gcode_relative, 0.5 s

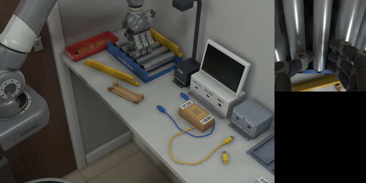R 663 6 69, -5 -5 -100, -14 -99 6, 31, tips 0 -26 175, 30 27 178, 0 27 178, -30 29 178. Camera -242 -946 978, 52 54 -66, 72 -70 -2

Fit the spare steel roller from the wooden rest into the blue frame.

G91 G1 X-0.7 Y-0.1 Z1.7 A0.0 B0.0 C0.0 S44.3
M100 (thumb) 0.0 -6.2 0.0
M100 (index) 0.0 3.5 0.0
M100 (middle) 0.0 3.8 -0.1
M100 (ring) 0.0 1.0 0.2
